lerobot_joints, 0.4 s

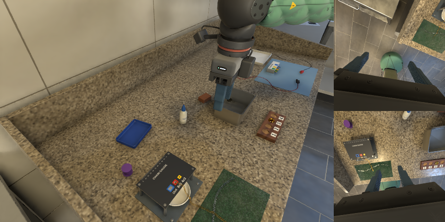R joints 106 47 -98 99 -79 92 -125, 799 -248 250, 0 0 -100, -7 -100 0, 46. L joints 106 53 -88 124 106 -97 72, 611 195 281, 0 0 -100, 0 -100 0, 110. Torso joints 589. Camera 735 142 519, 38 -68 -63, -87 -48 -1
{"right_j1.pos": 106.4, "right_j2.pos": 47.3, "right_j3.pos": -97.6, "right_j4.pos": 99.3, "right_j5.pos": -78.8, "right_j6.pos": 92.5, "right_j7.pos": -124.5, "right_grip.pos": 42, "left_j1.pos": 105.7, "left_j2.pos": 53.2, "left_j3.pos": -88.0, "left_j4.pos": 123.8, "left_j5.pos": 105.6, "left_j6.pos": -96.8, "left_j7.pos": 71.7, "left_grip.pos": 100, "t1.pos": 588.9}

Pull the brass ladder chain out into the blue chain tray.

{"right_j1.pos": 103.0, "right_j2.pos": 38.9, "right_j3.pos": -97.9, "right_j4.pos": 96.5, "right_j5.pos": -80.3, "right_j6.pos": 88.9, "right_j7.pos": -117.1, "right_grip.pos": 22, "left_j1.pos": 105.8, "left_j2.pos": 53.2, "left_j3.pos": -87.9, "left_j4.pos": 123.8, "left_j5.pos": 105.7, "left_j6.pos": -96.8, "left_j7.pos": 71.7, "left_grip.pos": 100, "t1.pos": 588.1}
